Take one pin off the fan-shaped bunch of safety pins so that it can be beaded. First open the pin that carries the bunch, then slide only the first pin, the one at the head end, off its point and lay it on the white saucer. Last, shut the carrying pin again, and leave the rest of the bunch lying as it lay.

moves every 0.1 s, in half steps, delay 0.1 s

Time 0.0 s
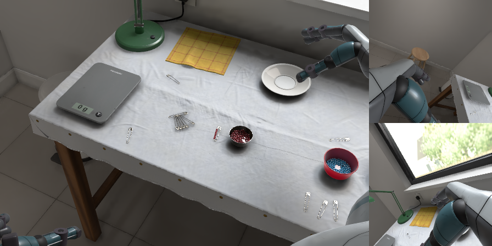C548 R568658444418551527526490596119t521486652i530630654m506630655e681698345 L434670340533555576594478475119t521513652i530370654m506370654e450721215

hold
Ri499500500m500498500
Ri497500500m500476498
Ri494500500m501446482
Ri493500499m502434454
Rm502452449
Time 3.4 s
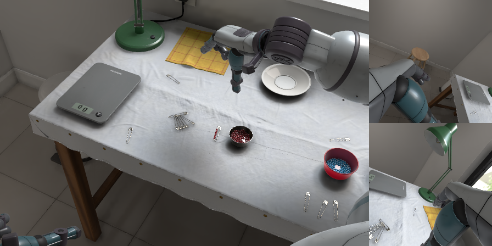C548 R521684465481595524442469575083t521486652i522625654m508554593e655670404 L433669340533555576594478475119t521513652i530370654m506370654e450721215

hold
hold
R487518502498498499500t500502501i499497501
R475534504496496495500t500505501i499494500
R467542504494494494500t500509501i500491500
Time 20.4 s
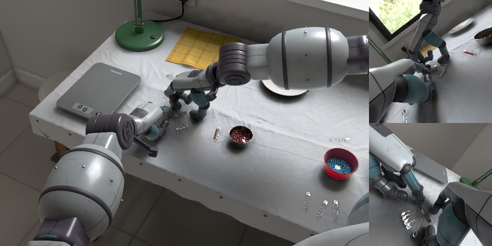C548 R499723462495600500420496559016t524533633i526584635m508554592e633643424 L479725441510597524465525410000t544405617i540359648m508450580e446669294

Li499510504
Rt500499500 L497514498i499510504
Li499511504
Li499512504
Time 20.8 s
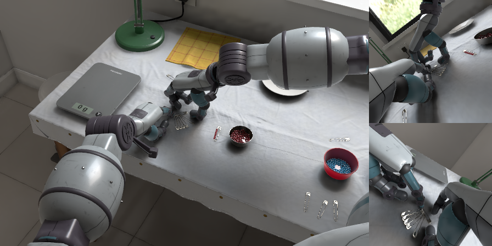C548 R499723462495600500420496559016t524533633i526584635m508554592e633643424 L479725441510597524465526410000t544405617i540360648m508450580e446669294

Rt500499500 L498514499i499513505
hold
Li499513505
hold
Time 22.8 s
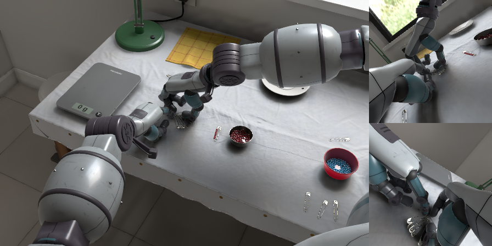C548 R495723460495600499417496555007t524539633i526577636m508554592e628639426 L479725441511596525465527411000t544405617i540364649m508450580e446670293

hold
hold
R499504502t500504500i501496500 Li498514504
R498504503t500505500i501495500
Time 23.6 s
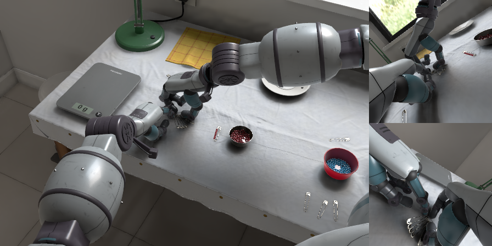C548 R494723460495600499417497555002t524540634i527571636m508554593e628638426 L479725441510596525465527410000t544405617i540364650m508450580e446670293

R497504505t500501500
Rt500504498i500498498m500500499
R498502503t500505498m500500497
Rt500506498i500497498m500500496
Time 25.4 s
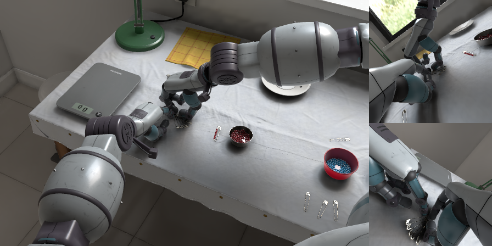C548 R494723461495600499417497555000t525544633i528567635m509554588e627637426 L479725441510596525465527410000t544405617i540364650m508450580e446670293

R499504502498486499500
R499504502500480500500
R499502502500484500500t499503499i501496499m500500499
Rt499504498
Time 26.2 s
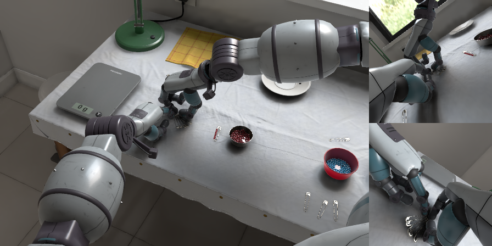C548 R494723461496600499411497546000t526545633i528567636m509555586e627637426 L479724441510596525465527410000t544405617i540364650m508450580e446670293

Rt499507497i502492496m500500498
R499504502499500497500t499506497i501493496m500500499
R499504502495500492500t498501498i500500498m500500503 Li499513504
R499502502495500492500t498495500i499508500m500500507
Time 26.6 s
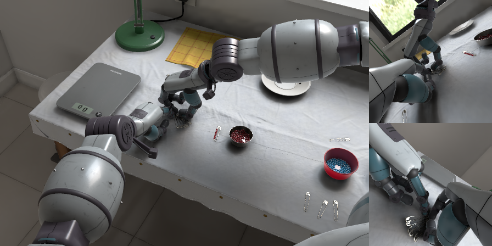C548 R494723461496600498411498546000t526545633i528567635m509555584e626637427 L479724441510596525465527410000t544405617i540364650m508450580e446670293

Rt498493500i499510500m500500507
R499500502499500497500t498493501i498510501m500500506
R499500502t498495500i499505500m500500503
R499492502t499497500i500501500
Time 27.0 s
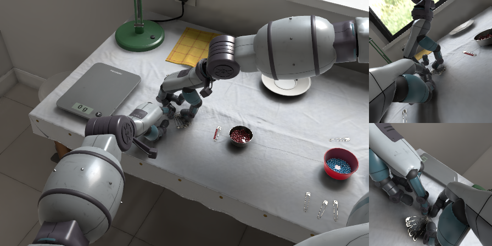C548 R494723461500600496411502546005t524540633i526576635m509554591e624635427 L479724441510596525465527410000t544405617i540364650m508450580e446670293

R501478503
R508470502499500502500t500500501
R521474503501504503500t500501500 Li498513505
R532484505502506504500t501502500
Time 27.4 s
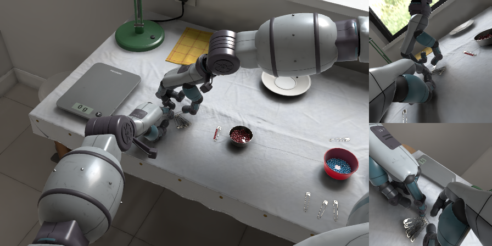C548 R495719461500600496411502546008t524537633i526578635m509554593e626636427 L479724441511596525465527410000t544405617i541364650m508450580e446670293

R535488504502506504500
R536490505501506505500 Li497511504
R536490505501508505500 Li497512504
R528494503501506503500 Li497513503
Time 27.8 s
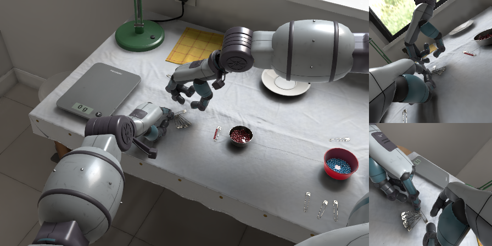C548 R502715462496600498413498550007t524539633i526578635m509554593e637648421 L479724441511596525465527410000t544405617i541365651m508450580e446670293

R512498503
Li497512503
Li498511503
hold
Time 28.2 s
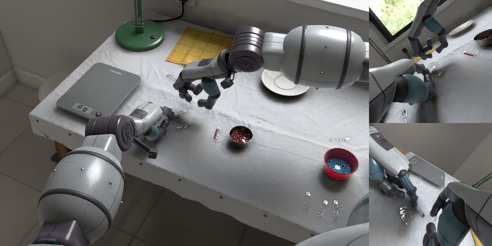C548 R505714462495600499415496552007t524539633i526578635m509554593e641653419 L479724441511596525465527411000t544405617i540365650m508450580e446670293

Li498511503
hold
R498506503
Li498511504
hold
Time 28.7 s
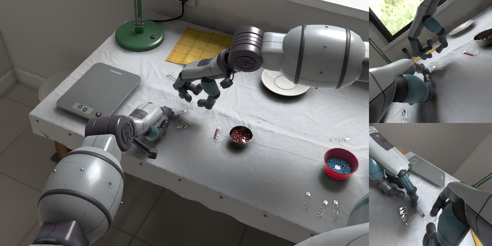C548 R505714462495600499415497552007t524539633i526578635m509554593e640653419 L479725441511596525465527411000t544405617i540364649m508450580e446670293

R497502501
hold
L497514501
L497506501490498506500
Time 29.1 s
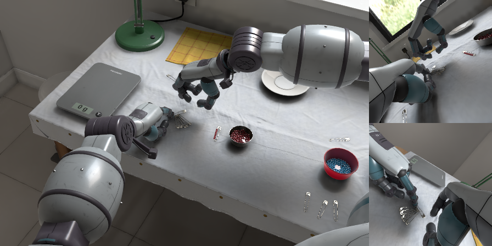C548 R505714462495600499415497552007t524539633i526578635m509554593e640652419 L479725441510596525464527411000t544405617i540364650m508450580e446670293

L497496501489498507500
L496488500
L497482498i498508502
L497476498i499506501
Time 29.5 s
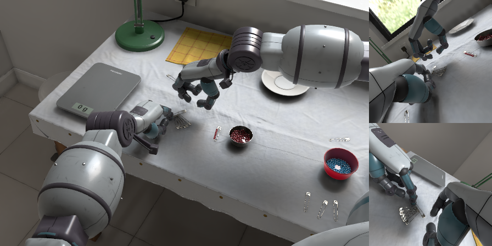C548 R505715462495600499415497552007t524539633i526578635m509554593e640652419 L478723441509597522465524410000t544405617i539371652m508450580e445667294

L499470497i500497499
L499466497i502491497e491472499
L499466497i502490497
L499476497i501493498
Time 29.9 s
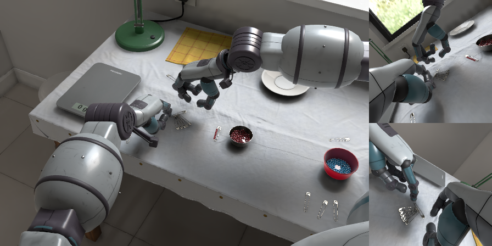C548 R505715462495600499415497552007t524539633i526578635m509554593e640653419 L478717440507598520464522409000t544405617i539371652m508450580e444662294

hold
hold
hold
L499508502
L500516504501500498500
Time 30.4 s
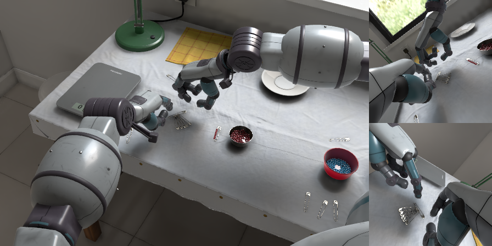C548 R505715462495600499415497552007t524539633i526578635m509554593e640653419 L478714440507598520464521409000t544405617i540364650m508450580e443660294

L500520504
L500520504503500499500
L499518506503500499500
L500520504504500498500
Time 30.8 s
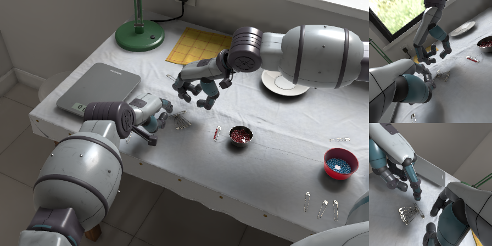C548 R505715462495600499415497552007t524539633i526578635m509554593e640653419 L478718441508597521465523409000t544405617i540364650m508450580e444663294

L501520503
L501520503
L501510503
L500504500
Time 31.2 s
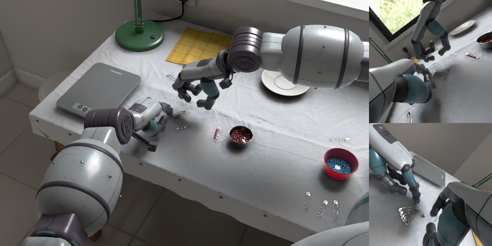C548 R505715462495600499415497552007t524539633i526578635m509554593e640653419 L478722442509597523465524410000t544405617i540364650m508450580e446667295

hold
hold
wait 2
L500502500
hold
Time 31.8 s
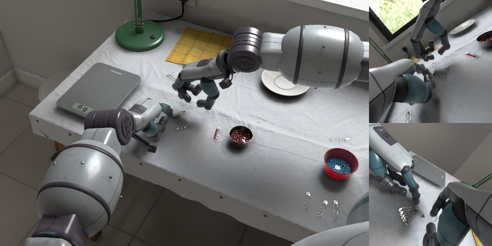C548 R505715462495600499415497552007t524539633i526578635m509554593e640653419 L478722442509597523465524410000t544405617i540364650m508450580e446667294

L500504500
hold
hold
L500502500
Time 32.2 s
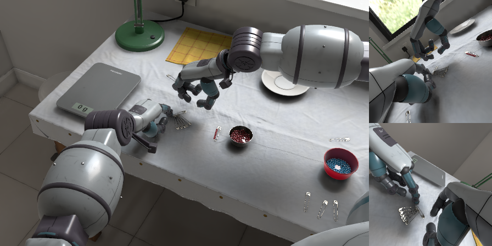C548 R505715462495600499415497552007t524539633i526578635m509554593e640653419 L478723442509597523465524410000t544405617i540364650m508450580e446668295

hold
hold
hold
L500502500
hold
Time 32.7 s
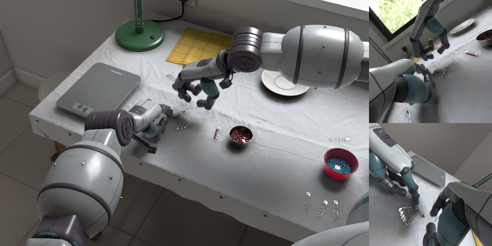C548 R505715462495600499415497552007t524539633i526578635m509554593e640653419 L478723442509597523465524410000t544405617i540364650m508450580e446668295

L500502500
L500502500
hold
hold
hold
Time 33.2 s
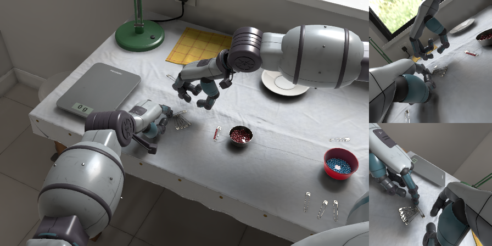C548 R505715462495600499415497552007t524539633i526578635m509554593e640653419 L478723442509597523465525410000t544405617i540364650m508450580e446668295

L500502500i501500500
hold
hold
L500502500i500501500
hold
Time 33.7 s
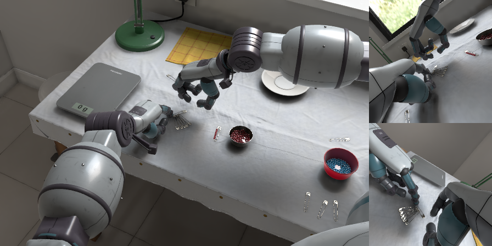C548 R505715462495600499415497552007t524539633i526578635m509554593e640653419 L478724442509597523465525410000t544405617i540363650m508450580e446668294

hold
Li500501500
hold
hold
L500504500
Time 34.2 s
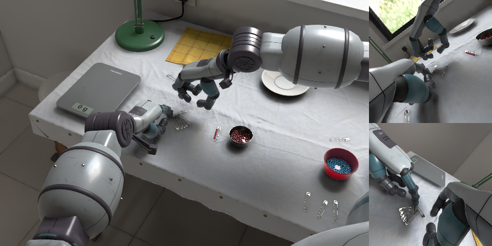C548 R505715462495600499415497552007t524539633i526578635m509554593e640653419 L478724442509597523465525410000t544405617i540364649m508450580e446668294

L500508500499500502500
L501508498
L501510498
Li500503501
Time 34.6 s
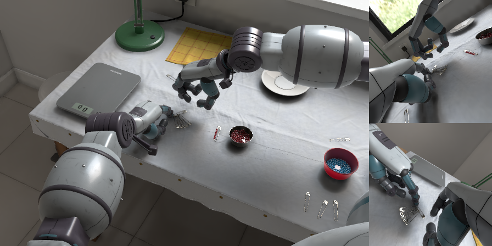C548 R505714462495600499415497552007t524539633i526578635m509554593e640653419 L478724442509597523465525410000t544405617i540362649m508450580e446669294

L498510499i500504502
L498510499
L499512497
Li499507503
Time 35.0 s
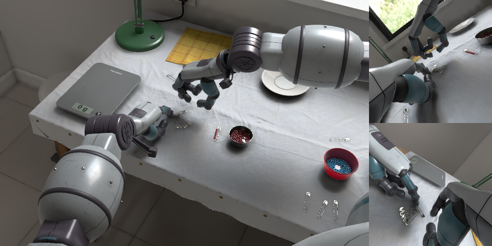C548 R505714462495600499415497552007t524539633i526578635m509554593e640653419 L478725441509597524465526410000t544405617i540360648m508450580e446670294

Li499508503
L500512500i500509504
Li500509504
Li500510504
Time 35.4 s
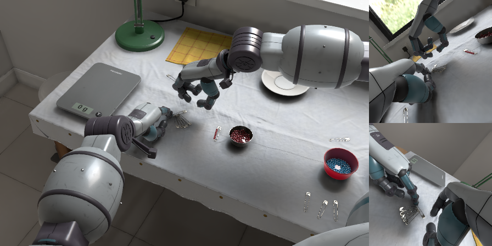C548 R505714462495600499415497552007t524539633i526578635m509554593e640653419 L478725441510596525465526410000t544405617i540360648m508450580e446670293

L501514498493500503500
Li500509503
L500514500i500510503
hold
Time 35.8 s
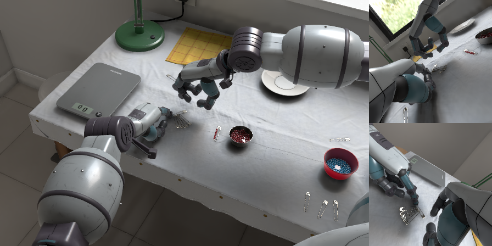C548 R505714462495600499415497552007t524539633i526578635m509554593e640653419 L478725441510596525466527410000t544405617i540361649m508450580e446670293

Li500512504
hold
R493506503t500496500i500504500 Li500512504
R484516504500498500500
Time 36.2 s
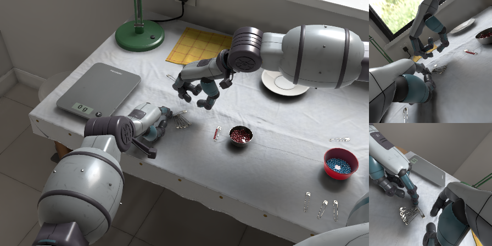C548 R505714462495600499415497552007t524539633i526578635m509554593e640653419 L478725441510596525466527410000t544405617i540362649m508450580e446670293

R476524505500494500500t500497500 Li500513504
R473526503 Li500513505
R476526502500496500500 L501516498
R483528501500496500500 Li499513505
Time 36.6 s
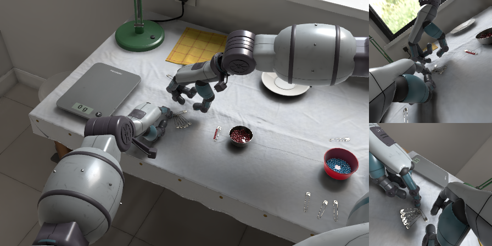C548 R501718462495600498413497550012t524535633i526581635m509554593e636647422 L478725441510596525466527410000t544405617i541362649m508450580e446670293

R490526501 L501516498
hold
R498504503500500500500
hold
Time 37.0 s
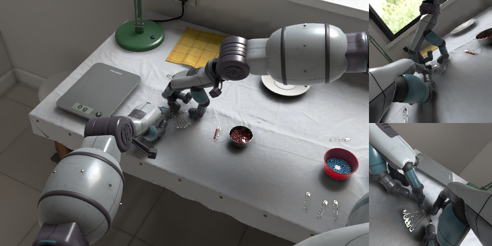C548 R498723462496600498412497548012t524535633i526581635m509554593e632643424 L478725441510596525466527410000t544405617i540363650m508450580e446671293

hold
Li500513504
hold
hold
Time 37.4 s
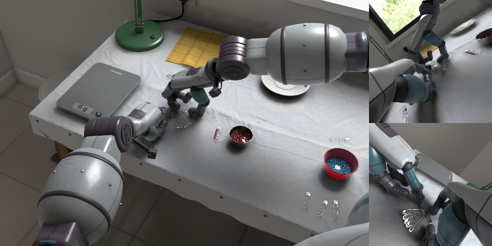C548 R498723463496600498412497548012t524535633i526581635m509554593e632642424 L478725441510596525466527410000t544405617i540363650m508450580e446671293

R500500500 Li499513503
hold
L500516500
hold
